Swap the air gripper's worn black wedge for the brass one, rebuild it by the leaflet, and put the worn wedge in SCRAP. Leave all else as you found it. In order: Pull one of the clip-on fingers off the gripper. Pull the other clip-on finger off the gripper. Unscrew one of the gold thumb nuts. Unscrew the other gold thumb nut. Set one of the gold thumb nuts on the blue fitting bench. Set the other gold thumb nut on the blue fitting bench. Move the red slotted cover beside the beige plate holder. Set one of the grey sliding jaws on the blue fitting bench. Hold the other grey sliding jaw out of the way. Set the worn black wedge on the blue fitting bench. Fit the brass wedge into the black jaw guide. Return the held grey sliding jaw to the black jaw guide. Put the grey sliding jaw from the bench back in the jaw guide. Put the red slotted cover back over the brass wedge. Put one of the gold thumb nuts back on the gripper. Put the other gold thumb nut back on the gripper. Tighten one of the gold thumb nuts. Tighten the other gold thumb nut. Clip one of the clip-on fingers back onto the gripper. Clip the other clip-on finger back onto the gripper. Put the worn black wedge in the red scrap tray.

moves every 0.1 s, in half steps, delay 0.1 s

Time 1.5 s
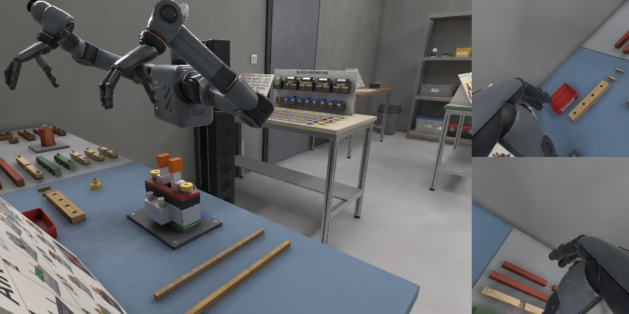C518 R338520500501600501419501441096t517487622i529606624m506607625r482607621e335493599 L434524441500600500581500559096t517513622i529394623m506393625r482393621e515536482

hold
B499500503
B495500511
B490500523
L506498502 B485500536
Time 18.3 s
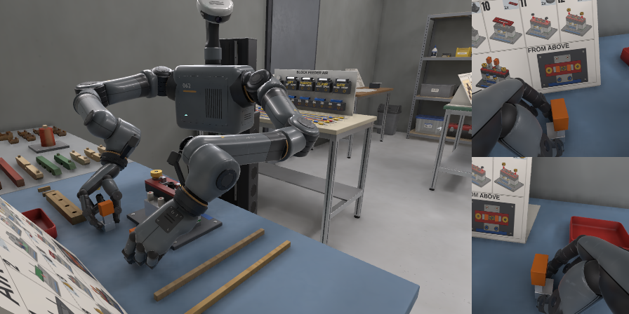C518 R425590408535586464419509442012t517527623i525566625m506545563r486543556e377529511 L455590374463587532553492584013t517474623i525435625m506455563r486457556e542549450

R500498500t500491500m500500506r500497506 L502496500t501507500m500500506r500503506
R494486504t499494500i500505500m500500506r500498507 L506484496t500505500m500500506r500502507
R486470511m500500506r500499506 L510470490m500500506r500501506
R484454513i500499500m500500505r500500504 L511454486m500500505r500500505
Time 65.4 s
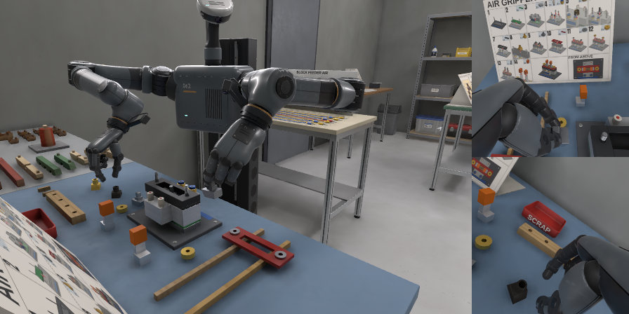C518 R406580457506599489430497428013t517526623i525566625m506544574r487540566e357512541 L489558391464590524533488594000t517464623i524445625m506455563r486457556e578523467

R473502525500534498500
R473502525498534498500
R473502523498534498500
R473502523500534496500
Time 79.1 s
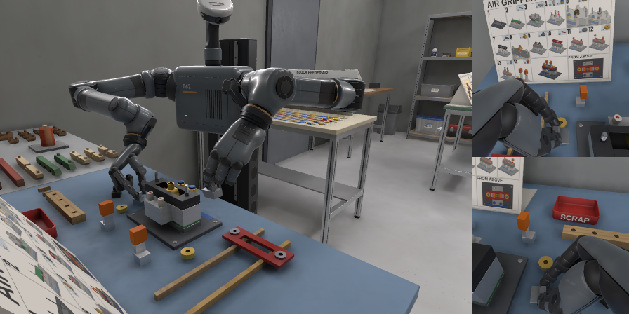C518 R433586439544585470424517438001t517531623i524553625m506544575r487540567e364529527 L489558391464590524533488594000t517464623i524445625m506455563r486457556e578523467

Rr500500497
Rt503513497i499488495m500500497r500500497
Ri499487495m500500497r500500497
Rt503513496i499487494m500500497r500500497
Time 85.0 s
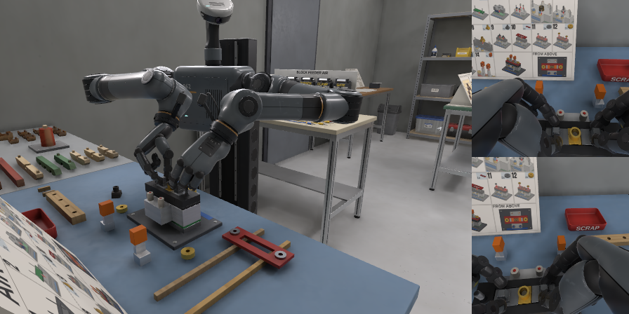C518 R455568420537584461410521461000t517534623i524553625m506545563r486543556e389522502 L469565408456584530538487592007t516470623i525437624m506456567r487459560e576530466

L498486500m500500506r500501505
hold
hold
Lr500500501
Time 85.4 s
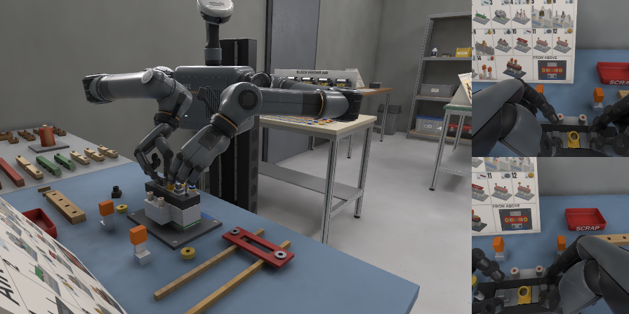C518 R455568420537584461410521461000t517534623i524553625m506545563r486543556e389522502 L469563408456584530538487592008t516471623i525437625m506456574r487460566e576529466

Lm500500501
Lt500504502i501494502m500500505
Lt500517503i502480503m500496522
Lt500531501i503466501m500474542
Lt501536497i503465497m500451543
Lt501527496i502476496m500442528
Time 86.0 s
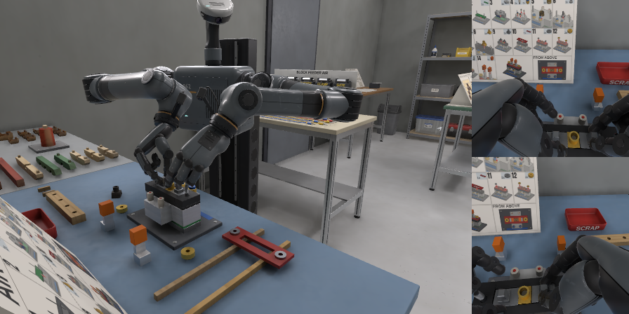C518 R455568420537584461410521461000t517534623i524553625m506545563r486543556e389522502 L469563408456584530538487592047t516492626i527410628m506445607r487460567e576529465

Lm500462508
Lm500479500
hold
Lt500501500
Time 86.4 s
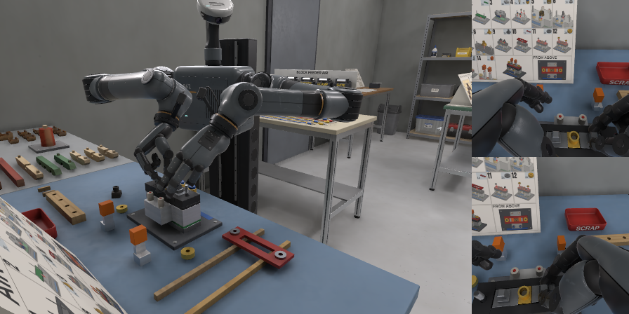C518 R455568420537584461410521461000t517534623i524553625m506545563r486543556e389522502 L469563408456584530538487592096t517512622i529394623m506395624r487460567e576529465

hold
hold
R500500500t504512496i499488495 L514502491498504496500t500497501i499508501m500504500
Rt501504499i500496499 L529506483492508492500t500491502i499513501m500509500e508484508
R500498500t500499500i500501500e502506500 L551512470486514489500t500487502i499515501m500513500e512476512
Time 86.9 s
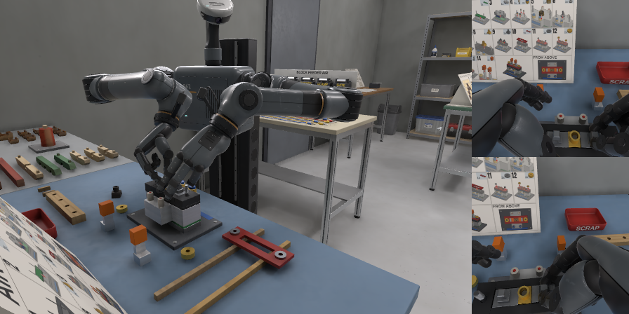C518 R455568420537584461410521461000t517534623i524553625m506545563r486543556e389522502 L471563406458586530539488591096t517512622i529399624m506395624r487460567e576528466

Rt500499500i500501500 L567520461481518485500i499513500m500512500
Rt500498500i500502500 L576530457481520483500t500489500i499506500m500512500
R500496500t501498500i500502500 L578538453479522481500t500490499i500505500m500506500
R500484500t501495500i501507500m500499502r500499502 L578542453477522481500t500496499i500503500m500505500
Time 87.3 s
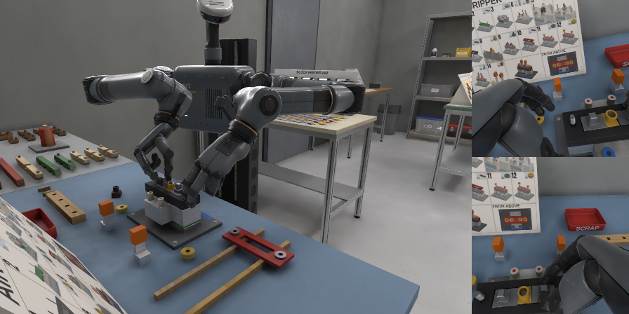C518 R455568420537584461410521461003t516531623i524556625m506545563r486543556e389523502 L486569397472593522550495586069t517497624i527413625m506410624r487460567e579525469

R500470500m500499506r500499505 L578544455479522481500t500496500m500504500
R496466502500500502500t500497500m500499508r500499505 L576542457479522481500t500496500i500503500
R490472504500498504500t500501500i500503500m500499507r500499505 L570538459479520483500t500497500i500501500m500502500
R484482507t500502500m500500506r500499505 L555530470485514487500t500495500i500502500m500502500
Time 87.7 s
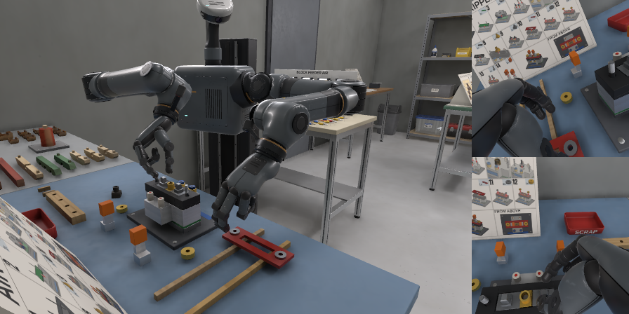C518 R455562420536585461410520461009t517527623i525562625m506544570r487542561e388519502 L503578387488599510564500577059t517491623i527416625m506415624r487460567e581525471

R478492507502496502500r500499505 L535520481490510490500t500501500i500499500m500501500
R462496510502494506500 L518510489t500501500
R449498516502492510500
R441516520502490512500m500500501r500500501
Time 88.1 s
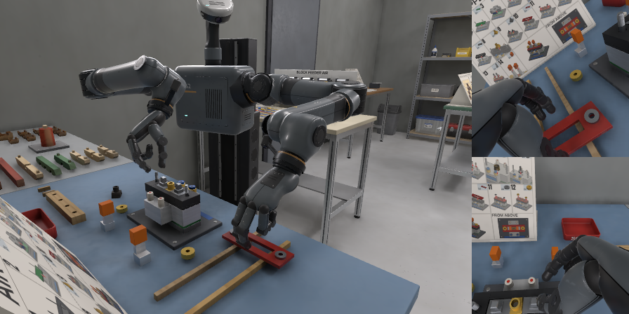C518 R448560422534586463411517458008t517529623i525563625m506544574r487540566e382518506 L510582383494600504569501573058t517490623i527416625m506416624r487460567e581526471

R439538520504490512500
R437558519504490512500
R435570519502490512500 L500500500
R437574519502490512500
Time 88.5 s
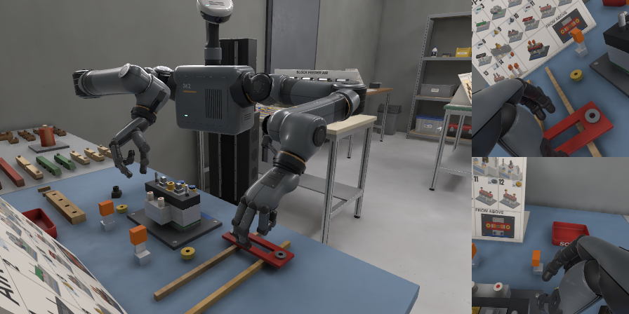C518 R434570427529590468413510451008t517529623i525563625m506544575r487540567e373521514 L510582383494600504568501573059t517491623i527416625m506416624r487460567e581526471

R441570518502490512500
R455554516502494508500e475522529
R468536509502496506500
R484518505
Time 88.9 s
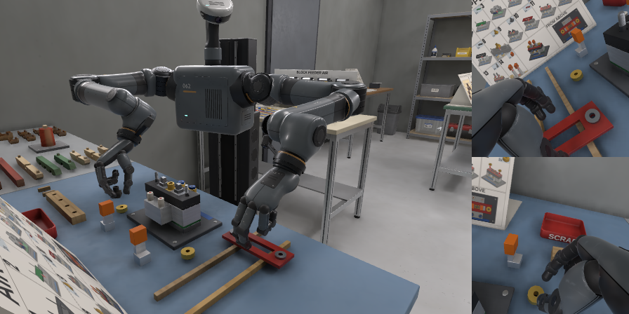C518 R423583431525592471416505446008t517529623i525563625m506544575r487540567e368525520 L510582383494600504568501573059t517491623i527416625m506416624r487460567e581526471

hold
hold
hold
L500514502
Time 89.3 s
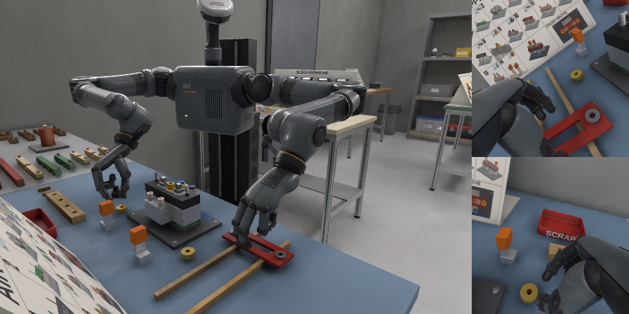C518 R422585431524593471416505446008t517529623i525563625m506544575r487540567e368525520 L510582383494600504568501573059t517491623i527416625m506416624r487460567e581526471

L500528504498502500500
L500532502
L500524500
L500514500
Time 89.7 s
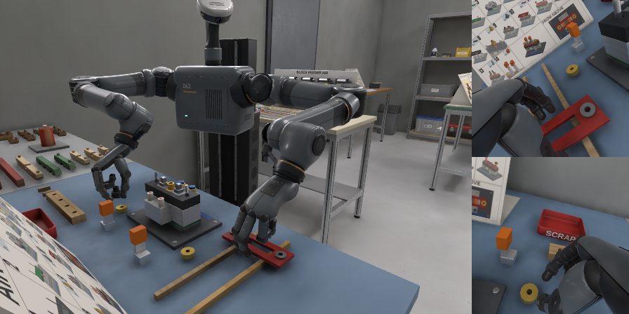C518 R422585431524593471416505446008t517529623i525563625m506544575r487540567e368525520 L510588383494600503569502572059t517491623i527416625m506416624r487460567e581529471

hold
hold
hold
L500500502502500500500t500494500i500505500m500505500
hold
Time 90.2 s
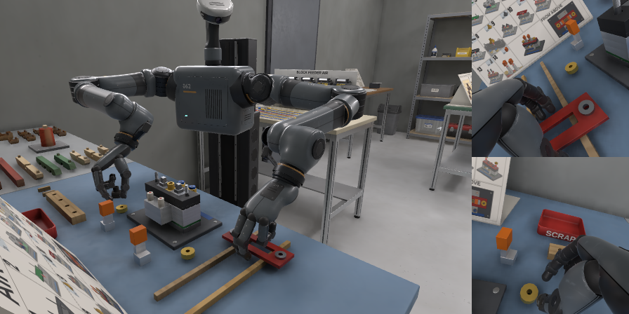C518 R422585431524593471416505446008t517529623i525563625m506544575r487540567e368525520 L510589383494600504569502572057t517490623i527416625m506417624r487460567e581529471

L500500500i500505500m500505500
L500500500500498500500t500496500i500505500m500505500
Lt500501500i500505500m500505500
Li500501500m500501500
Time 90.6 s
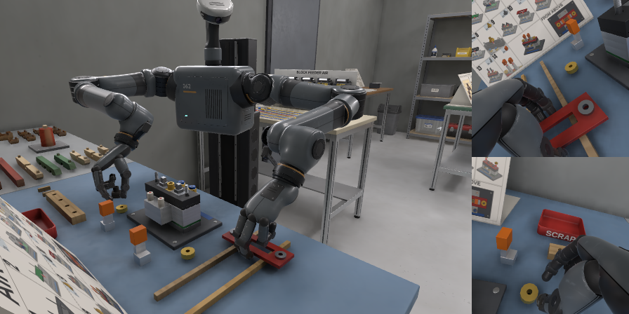C518 R422585431524593471416505446008t517529623i525563625m506544575r487540567e368525520 L510589383494600504568501573048t517486624i526422625m506422625r487460567e581529471

Lt500492499i500503500m500503499r500500499
Lt501481497i500506499m500506498r500500497
Lt502474495i499510498m500510497
L500500500r500500497
L500498500t502476495i499513498m500512497r500500497
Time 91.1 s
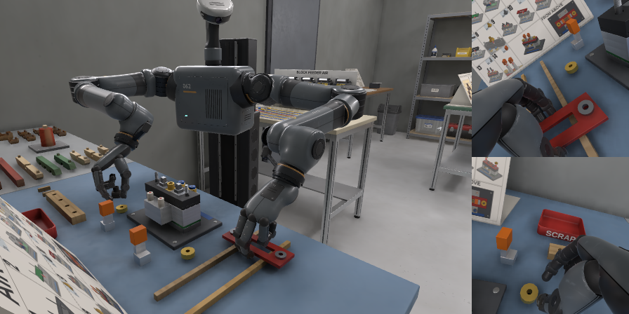C518 R422585431524593471416505446008t517529623i525563625m506544575r487540567e368525520 L510589383494600504568501573045t517484623i526423624m506423624r487460564e581529471

L498484502r500500497e500482498
L494466504r500500497e500476498
L480448513i499512498r500500497
L465438521
